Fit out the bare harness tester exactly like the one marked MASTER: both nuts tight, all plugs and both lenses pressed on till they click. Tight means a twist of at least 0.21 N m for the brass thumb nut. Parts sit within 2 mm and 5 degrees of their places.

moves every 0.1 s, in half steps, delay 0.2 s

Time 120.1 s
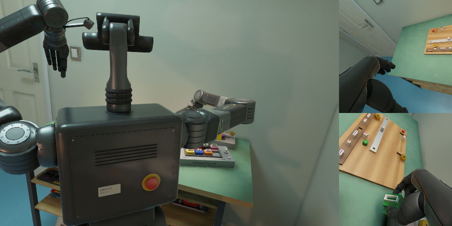C520 R521628547499600492417503555013t515527624i515567625m506545563r490542556l478542551e574570470 L403543456500600500540500408096t515512623i521394624m504394625r487393622l472396602e352535404

R432518518454534541500
R440526515455534543500
R447532513458532547500e456572516
R466538507466528541500e468578506
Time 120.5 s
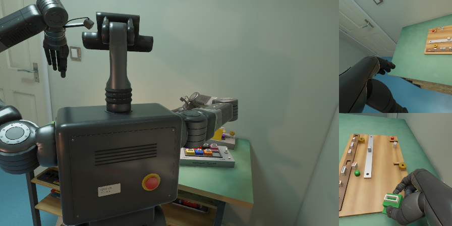C520 R505630550468587462430505572013t515527624i515567625m506545563r490542556l478542551e562574480 L403543456500600500540500408096t515512623i521394624m504394625r487393622l472396602e352535404

R482542502476522532500e478570496
R494526500487514519500
hold
hold
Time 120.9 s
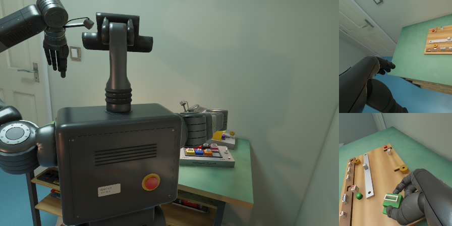C520 R497637552438563453444506582013t515527624i515567625m506545563r490542556l478542551e555588482 L403543456500600500540500408096t515512623i521394624m504394625r487393622l472396602e352534404

hold
hold
R501502498502500501500
R501506496504500499500
R501508496506500500500
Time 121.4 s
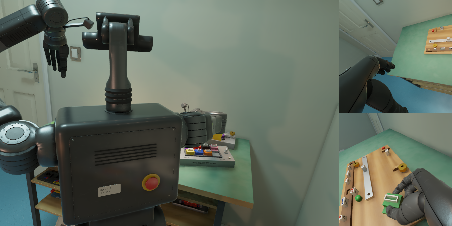C520 R496639552435560453446506584013t515527624i515567625m506545563r490542556l478542551e554590481 L403543456500600500540500408096t515512623i521394624m504394625r487393622l472396602e352535403

R501506498506500500500e501516496
R499506497504500501500t500514497i502487497r500501500e497518497
R499506497t500510498i502490498e494514498
Rt500503499i501497499e496506501
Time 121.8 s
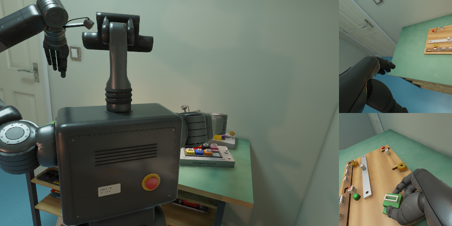C520 R497641552435561455446503584013t515527624i515567625m506545563r490542556l478542551e555591481 L403543456500600500540500408096t515512623i521394624m504394625r487393622l472396602e352535404

Rt501499500i500500499r500499500
Rt500498500i499501500r500499500
Rt500498500i499502500
Rt500498500i500502500
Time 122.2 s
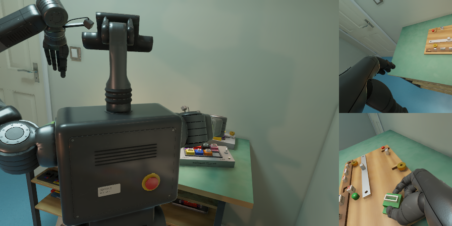C520 R496641552434561456446502584015t515526624i515568625m506545563r490543556l478542551e554593480 L403543456500600500540500408096t515512623i521394624m504394625r487393622l472396602e352535404

Rt500494500i500505500m500500502r500500501l500499501
Rm500499506r500499502l501497503
Rt500495500m500498507r500499506l500499504
Rm500499507r500499504l501498504
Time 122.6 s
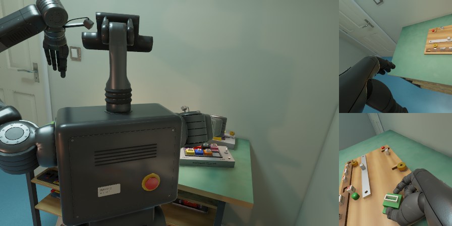C520 R496641552434561456446502584019t515524624i515571625m506545563r490542556l478542551e554593480 L403543456500600500540500408096t515512623i521394624m504394625r487393622l472396602e352535404

Rm500500505l500499505
Ri500501500m500501504r500500505
Rl500500503
Rl501500502
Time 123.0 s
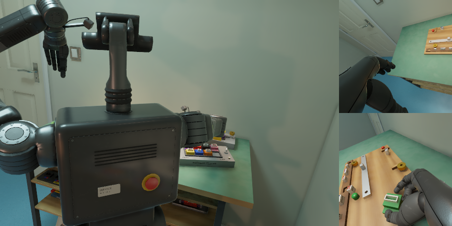C520 R496641552434561456446502584025t515519624i515574625m506543572r490541561l479539556e554593480 L403543456500600500540500408096t515512623i521394624m504394625r487393622l472396602e352535404

hold
Rr500500501
R499494497
R499482496
R499466497
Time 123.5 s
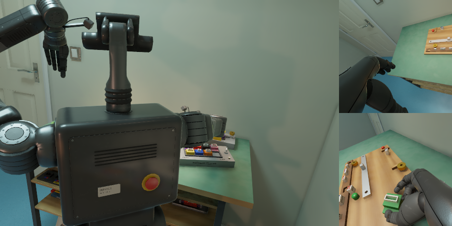C520 R496641552434561456446503584026t515519624i515575625m506544574r490541566l479539559e554593480 L403543456500600500540500408096t515512623i521394624m504394625r487393622l472396602e352535404

R499454497e517488495
R499462497e510494497
R501478498
R499492497
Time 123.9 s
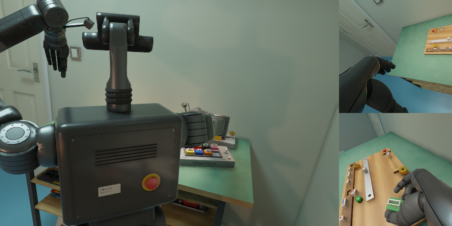C520 R496635552434561456446503584026t515519624i515575625m506544574r491541566l479539559e556591480 L403543456500600500540500408096t515512623i521394624m504394625r487393622l472396602e352535404

hold
hold
R498478495512500483500
R496462494525500464500
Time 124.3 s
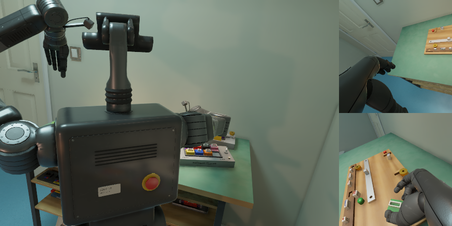C520 R496634552435561456446503584026t515519624i515575625m506544574r491541566l479539559e557591480 L403543456500600500540500408096t515512623i521394624m504394625r487393622l472396602e352535404

R494460494538500446500
R489474490546500431500
R487484489551500427500e524434493
R488488492551500427500e508440501
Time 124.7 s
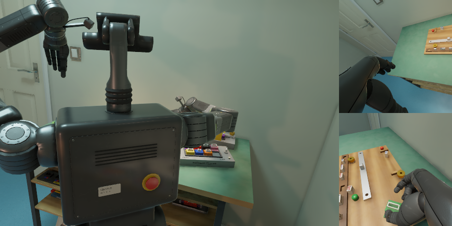C520 R496630552454583468446502584026t515519624i515575625m506544574r491541566l479539559e563584477 L403543456500600500540500408096t515512623i521394624m504394625r487393622l472396602e352535404

R490492492545500438500
R493494495529500461500
hold
hold
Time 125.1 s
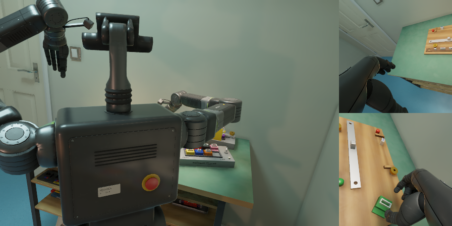C520 R496629552497600498447500585026t515519624i515575625m506544574r491541566l479539559e566573477 L403543456500600500540500408096t515512623i521394624m504394625r487393622l472396602e352535404

hold
hold
Rt500498501i501502501m500500502
Rt500490502i502511502m499502516
Rt500480501i505521501m498519539
